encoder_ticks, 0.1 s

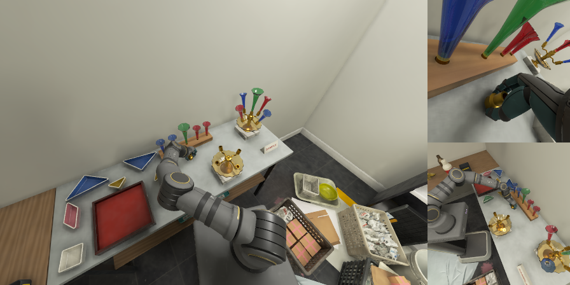R joints -60 78 -52 72 22 43 80, 578 188 13, 0 0 -100, 61 -80 0, 27, tips 13 18 105, 20 58 106, 5 57 106. Torso joints 579. Camera 37 183 768, 63 -16 -76, -21 -98 3
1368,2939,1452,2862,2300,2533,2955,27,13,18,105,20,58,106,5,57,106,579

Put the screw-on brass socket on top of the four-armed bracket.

1367,2941,1449,2859,2299,2536,2958,12,13,23,104,20,55,105,5,55,105,579
